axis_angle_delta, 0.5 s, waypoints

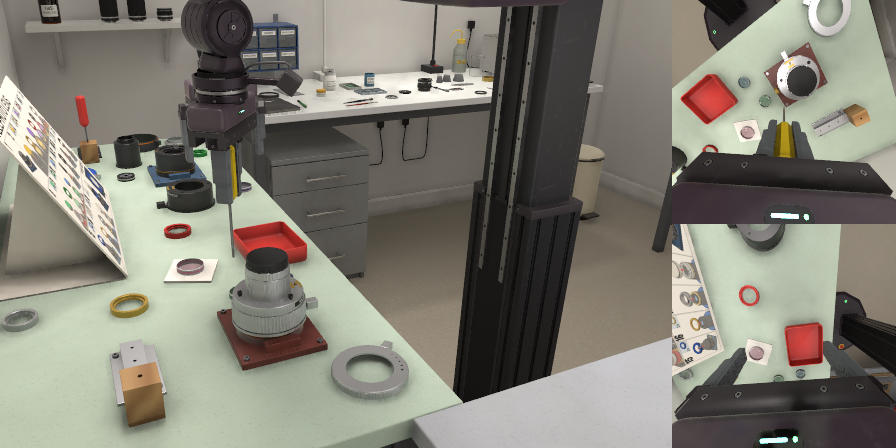R 380 -202 175, 0 0 -100, -100 0 0, 110. L 437 44 195, 0 0 -100, 60 80 0, 20. Base. Camera 611 774 471, -38 -84 -40, -91 41 1

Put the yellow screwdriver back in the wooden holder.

right position: 0.0 0.0 0.0; rotation: -0.80 0.57 0.17 0.1
left position: 8.2 6.6 -0.4; rotation: 0.00 -0.01 -1.00 59.6; gripper: 0.0
base: 0.0 0.0 0.0
